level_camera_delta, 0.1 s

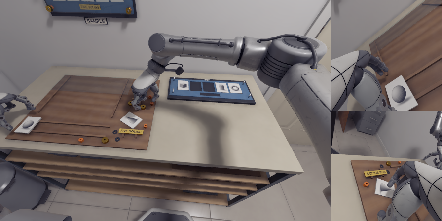R -79 431 420, -2 100 2, -81 0 -59, 37, tips 13 14 127, 16 88 128, 7 47 80, -11 44 71. L -587 452 368, 0 100 0, -9 0 -100, 89, tips 10 1 134, 25 -104 135, 6 -103 135, -11 -44 71. Base. Camera 515, 0 75 67, 100 0 0

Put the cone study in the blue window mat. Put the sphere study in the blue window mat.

R466501486499481499499t500500500m499500500r500500501 L498505500499500500501t500500500r500500499 B500500500
